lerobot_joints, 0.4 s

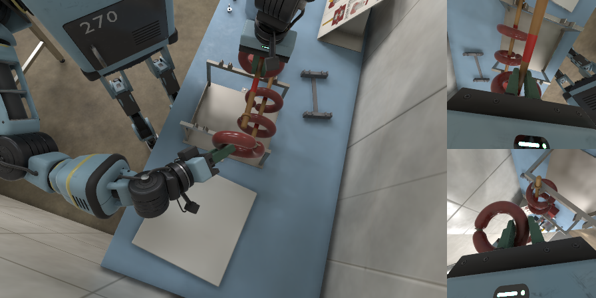R joints 74 20 -58 75 -65 60 58, 528 47 275, -9 93 -36, -46 -36 -81, 28. L joints 122 50 -98 114 104 -91 15, 408 224 323, 0 0 -100, -75 -67 0, 13. Torso joints 499. Base. Camera 675 -81 851, -25 21 -95, 54 84 4
{"right_j1.pos": 73.9, "right_j2.pos": 19.9, "right_j3.pos": -58.3, "right_j4.pos": 75.2, "right_j5.pos": -65.0, "right_j6.pos": 59.8, "right_j7.pos": 58.0, "right_grip.pos": 26, "left_j1.pos": 121.5, "left_j2.pos": 49.6, "left_j3.pos": -98.2, "left_j4.pos": 113.9, "left_j5.pos": 104.5, "left_j6.pos": -91.2, "left_j7.pos": 15.4, "left_grip.pos": 12, "t1.pos": 499.4, "forward.pos": 0.0, "left.pos": 0.0, "turn_left.pos": 0.0}

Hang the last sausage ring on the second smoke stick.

{"right_j1.pos": 74.5, "right_j2.pos": 20.9, "right_j3.pos": -63.4, "right_j4.pos": 85.9, "right_j5.pos": -73.1, "right_j6.pos": 51.3, "right_j7.pos": 68.8, "right_grip.pos": 18, "left_j1.pos": 121.6, "left_j2.pos": 49.5, "left_j3.pos": -98.2, "left_j4.pos": 113.9, "left_j5.pos": 104.6, "left_j6.pos": -91.4, "left_j7.pos": 15.4, "left_grip.pos": 0, "t1.pos": 499.5, "forward.pos": 0.0, "left.pos": 0.0, "turn_left.pos": 0.0}
